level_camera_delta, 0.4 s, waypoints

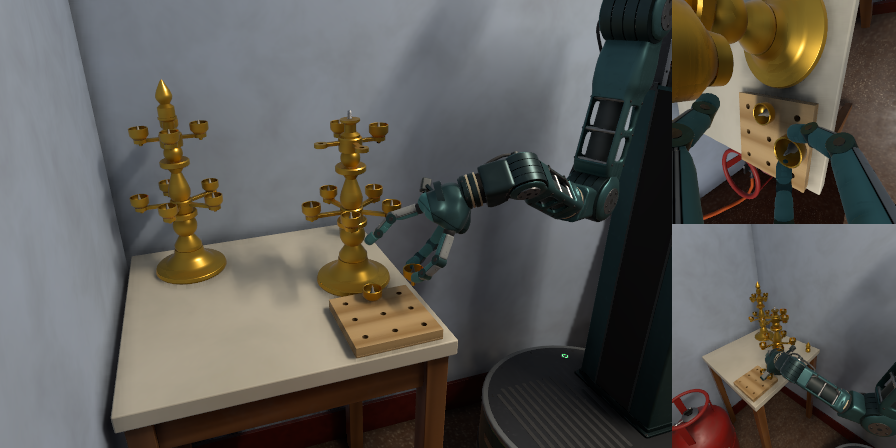R 116 448 829, -54 84 -5, 83 52 -21, 71, tips 0 -80 153, 11 7 153, -33 19 153. Base. Camera 1252, -1 41 91, 100 3 0

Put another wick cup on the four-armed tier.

R513466487500500501485i497499499m505497499 B500500500
